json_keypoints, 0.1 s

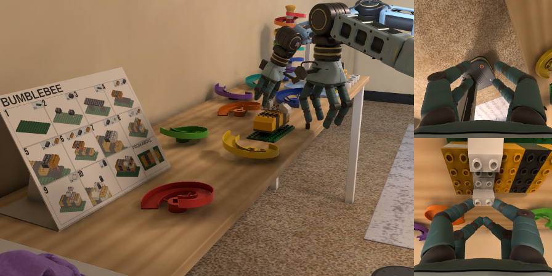R 622 -81 106, 38 1 -93, 2 100 1, 24, tips 19 -20 130, 19 21 131, -19 4 130, -19 -4 130. L 306 390 191, 0 -1 -100, 87 -50 0, 37, tips 18 27 131, 19 -27 131, -19 -26 131, -19 26 131. Base. Camera 54 1506 492, 42 -86 -30, -90 -44 0
{"right": {"points": [577.3, -82.1, 217.3, 622.1, -103.5, 105.9, 622.8, -59.4, 106.4], "thumb": [19.2, -19.5, 130.0], "index": [18.6, 20.8, 130.6], "middle": [-18.6, 4.4, 129.9], "ring": [-18.6, -4.5, 130.0]}, "left": {"points": [306.4, 391.1, 310.7, 330.7, 376.0, 190.7, 281.0, 404.6, 190.7], "thumb": [18.4, 26.6, 130.8], "index": [18.6, -27.0, 131.1], "middle": [-18.6, -26.3, 131.3], "ring": [-18.6, 26.2, 131.4]}, "base": [0.0, 0.0, 0.000]}

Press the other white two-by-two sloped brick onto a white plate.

{"right": {"points": [577.1, -83.0, 207.8, 621.8, -97.0, 96.3, 622.3, -67.6, 96.7], "thumb": [19.1, 11.0, 114.8], "index": [17.6, -26.7, 93.9], "middle": [-18.6, -35.1, 92.3], "ring": [-18.6, 35.0, 92.4]}, "left": {"points": [307.4, 391.0, 310.4, 331.3, 376.2, 190.3, 282.1, 404.5, 190.4], "thumb": [18.4, 26.4, 130.8], "index": [18.6, -26.2, 131.0], "middle": [-18.6, -26.3, 131.2], "ring": [-18.6, 25.8, 131.3]}}
